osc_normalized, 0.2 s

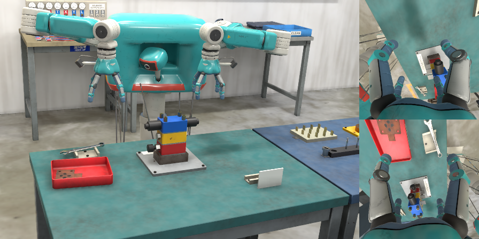R 458 -232 245, 0 0 -100, -67 74 0, 126, tips 0 -73 123, 73 0 123, 0 73 123, -73 0 123. L 402 133 233, 0 2 -100, 76 65 1, 108, tips 0 61 124, 60 0 124, 0 -60 124, -60 0 124. Base. Camera 1977 -307 707, -92 20 -34, 19 98 5

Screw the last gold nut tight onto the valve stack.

[0.000, 0.000, 0.000, 0.000, 0.000, 0.000, -1.00, 0.000, 0.000, 0.000, 0.000, 0.000, 0.000, 0.000, 0.000, 0.000, 0.000, 0.000, 0.000, -0.107, 0.210, 0.047, 0.006, 0.009, -0.131, -1.00, 0.000, 0.014, -0.002, 0.016, 0.000, -0.001, 0.000, -0.016, -0.002, -0.016, 0.000, -0.002, 0.000, 0.000, 0.000]
